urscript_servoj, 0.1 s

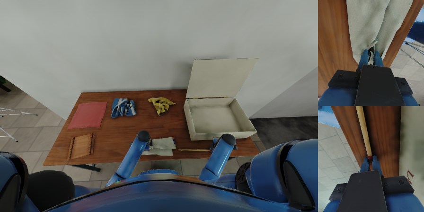R joints 43 -10 106 0 -97 -129, 296 -416 17, 0 0 -100, 100 -6 0, 13. L joints -28 -11 109 0 -98 -61, 336 78 26, 1 0 -100, -100 0 -1, 19. Torso joints 740. Base. Camera 103 -3 858, 60 -2 -80, -4 -100 0
servoj([0.7488, -0.1679, 1.8521, 0.0013, -1.6863, -2.2577]) # right
rq_move(220) # right
servoj([-0.4947, -0.1839, 1.8973, -0.0021, -1.7078, -1.0729]) # left
rq_move(203) # left
set_torso([0.740])
set_base([0.000, 0.000, 0.0000])

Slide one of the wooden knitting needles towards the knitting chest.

rq_move(179) # right
servoj([-0.4943, -0.1803, 1.8849, -0.0010, -1.7072, -1.0743]) # left
rq_move(202) # left
